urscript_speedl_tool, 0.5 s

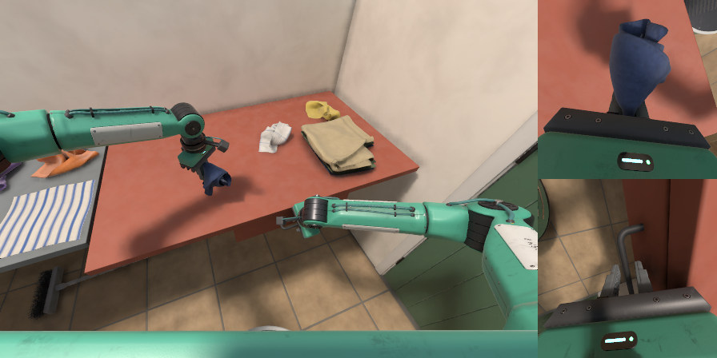R 108 706 404, -12 93 35, -32 -37 87, 26. L -212 522 485, -1 100 1, -42 1 -91, 13. Base. Head 0 48. Camera 1443, 0 75 67, 100 0 0

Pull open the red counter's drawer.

speedl(in_tool([0.000, 0.000, 0.004, -0.01, -0.01, 0.00]), a=5) # right
rq_move(255) # right
speedl(in_tool([0.000, 0.000, 0.000, 0.00, 0.00, 0.00]), a=5) # left
rq_move(239) # left
set_base([0.000, 0.000, 0.000])
set_head([0.00, 0.00])
